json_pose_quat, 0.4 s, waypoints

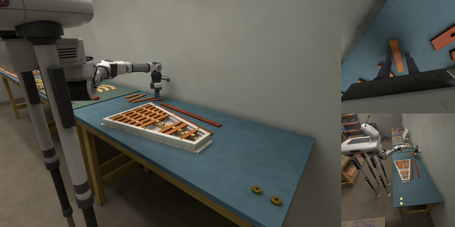R 876 232 19, 1 0 -100, -51 -86 0, 37. Base. Camera -69 -745 468, 69 61 -39, 67 -75 -1
{"arm": {"position": [0.876, 0.232, 0.019], "rotation": [0.000, 0.964, -0.266, 0.003], "gripper": 0.037}, "base": [0.000, 0.000, 0.000]}

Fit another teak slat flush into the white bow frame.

{"arm": {"rotation": [0.000, 0.963, -0.268, 0.004], "gripper": 0.000}}
